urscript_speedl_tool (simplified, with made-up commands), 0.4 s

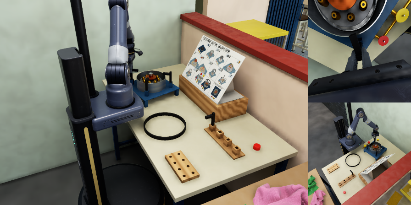R -175 800 1705, 1 100 -1, -19 0 -98, 14. Base. Camera 965, -1 53 85, 100 2 0

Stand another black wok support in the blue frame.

speedl(in_tool([0.000, 0.001, 0.023, 0.00, 0.00, 0.00]), a=5)
rq_move(255)
set_base([0.000, 0.000, 0.000])
